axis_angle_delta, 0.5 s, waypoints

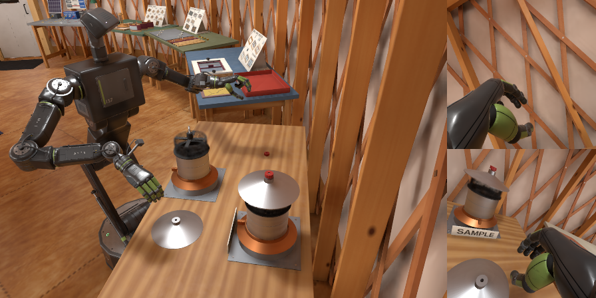R 575 -177 203, 33 19 -92, 94 -3 33, 37, tips 15 23 124, 21 74 125, 4 76 125, -12 76 122, -28 78 109. L 497 433 382, 72 27 -64, -48 -48 -74, 36, tips 15 -21 125, 23 -72 125, 7 -72 125, -10 -40 66, -21 -39 59. Base. Camera 1385 -637 943, -59 61 -53, 73 68 -4

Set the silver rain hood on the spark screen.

right position: 1.6 5.0 -12.4; rotation: -0.26 0.75 0.61 25.4; gripper: 4.1; thumb: -0.1 -0.5 0.1; index: 0.0 0.1 0.0; middle: 0.0 -0.2 0.0; ring: 0.0 -0.1 0.0; little: 0.0 0.0 0.0
left position: 0.0 0.1 0.0; gripper: 3.6; thumb: 0.0 0.0 0.0; index: 0.0 -0.1 0.0; middle: 0.0 0.0 0.0; ring: 0.0 0.0 0.0; little: 0.0 0.0 -0.1
base: 0.0 0.0 0.0
